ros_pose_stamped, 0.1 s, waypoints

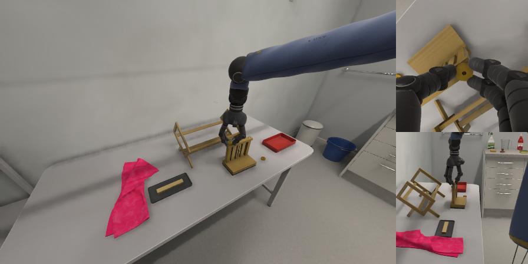R 733 10 182, 0 0 -100, 0 100 0, 15, tips 0 -19 177, 15 18 178, -15 19 178. Base. Camera 143 21 598, 81 23 -54, 27 -96 0
pose: {position: {x: 0.7332, y: 0.0097, z: 0.1820}, orientation: {x: 0.000, y: -1.000, z: 0.000, w: 0.002}}
gripper: {position: 0.0153}
thumb: {thumb_x: 0.0000, thumb_y: -0.0192, thumb_z: 0.1770}
index: {index_x: 0.0152, index_y: 0.0184, index_z: 0.1777}
middle: {middle_x: -0.0152, middle_y: 0.0188, middle_z: 0.1778}
base: {forward: 0.0000, left: 0.0000, turn_left: 0.000}

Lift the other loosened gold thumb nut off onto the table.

pose: {position: {x: 0.7345, y: 0.0114, z: 0.1827}, orientation: {x: 0.388, y: -0.922, z: -0.002, w: 0.000}}
gripper: {position: 0.0003}
thumb: {thumb_x: 0.0000, thumb_y: -0.0103, thumb_z: 0.1738}
index: {index_x: 0.0152, index_y: 0.0133, index_z: 0.1760}
middle: {middle_x: -0.0152, middle_y: 0.0135, middle_z: 0.1759}
base: {forward: -0.0001, left: 0.0007, turn_left: -0.001}
